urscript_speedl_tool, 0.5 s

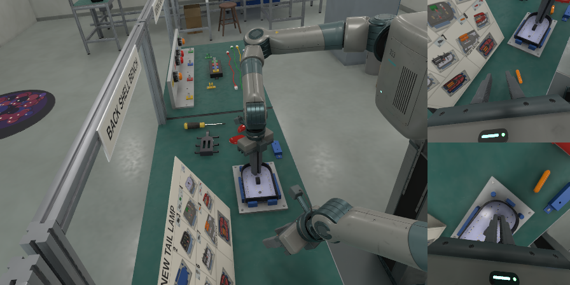R 85 812 882, 0 100 1, 84 0 54, 8. L 95 732 520, -39 81 45, 76 0 65, 40. Base. Camera 1705, -6 60 80, 100 10 0

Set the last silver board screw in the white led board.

speedl(in_tool([0.001, 0.000, 0.000, 0.01, 0.00, 0.44]), a=5) # right
rq_move(254) # right
speedl(in_tool([0.000, 0.000, 0.000, 0.00, 0.00, 0.00]), a=5) # left
rq_move(176) # left
set_base([0.000, 0.000, 0.000])
